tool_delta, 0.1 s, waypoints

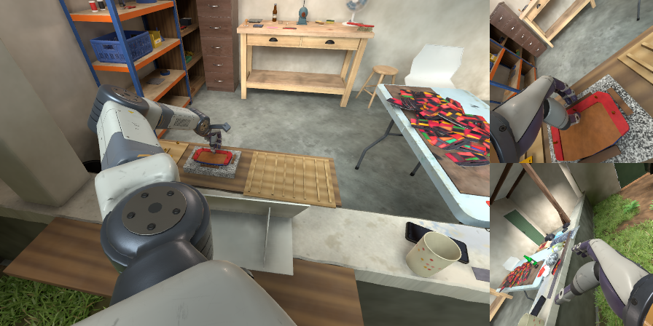R 540 336 -156, 30 30 91, 95 1 -32, 96, tips 15 -12 123, 21 106 124, 4 106 125, -13 107 122, -28 104 102. L -128 590 769, 1 100 -1, -22 -1 -98, 25, tips 16 -26 124, 24 -66 126, 6 -65 126, -10 -43 56, -22 -42 50. Base. Head 62 41. Camera 648, 0 66 75, 100 0 0

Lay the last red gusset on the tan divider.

R500500500 L500499501501499499499t500499500i500501500m500501500r500500500l501502502 B500500500 E499500
